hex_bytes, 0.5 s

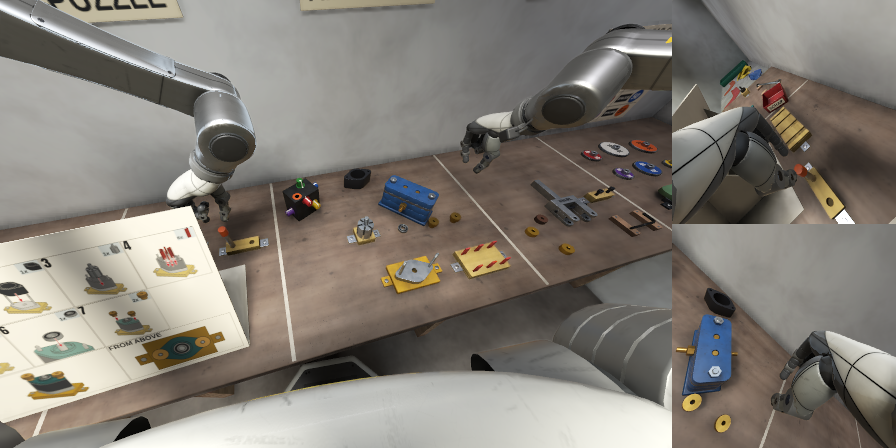R 336 347 461, 14 99 4, -29 0 96, 13, tips 15 30 134, 17 72 135, 7 47 80, -11 43 71. L -268 381 316, 1 100 0, 100 -1 8, 13, tips 15 -30 134, 16 -71 136, 7 -47 80, -11 -43 71. Base. Head -9 52. Camera 1366, 0 79 61, 100 0 0

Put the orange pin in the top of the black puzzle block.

800800800800800800E128008008008008008008008008008008008007F57F9857800800800E24800800800800800800800800800800800800800800800800800
